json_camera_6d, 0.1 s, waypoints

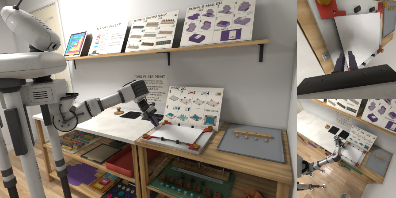R 56 174 1266, 57 81 -14, 62 -54 -57, 13. Base. Camera 1326, -7 -97 -23
{"arm": {"position": [0.056, 0.174, 1.266], "rotation": [0.540, -0.238, 0.807, 0.618, -0.539, -0.572], "gripper": 0.013}, "base": [0.000, 0.000, 0.000]}

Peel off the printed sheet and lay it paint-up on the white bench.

{"arm": {"position": [0.062, 0.193, 1.264], "rotation": [0.540, -0.238, 0.807, 0.619, -0.538, -0.572], "gripper": 0.013}, "base": [0.000, -0.001, 0.000]}
